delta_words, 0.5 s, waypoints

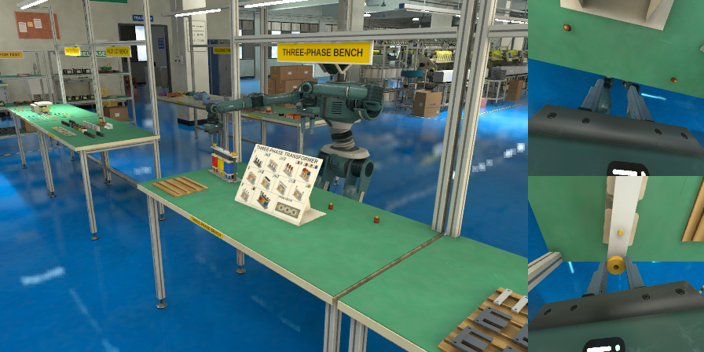R -301 535 2333, 0 100 0, -60 0 -80, 30. L 211 382 1924, 0 100 0, -66 0 75, 43. Base. Camera 1506, 0 30 95, 100 0 0

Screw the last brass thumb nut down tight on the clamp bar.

R left 1 cw 65 close 30 L right 0
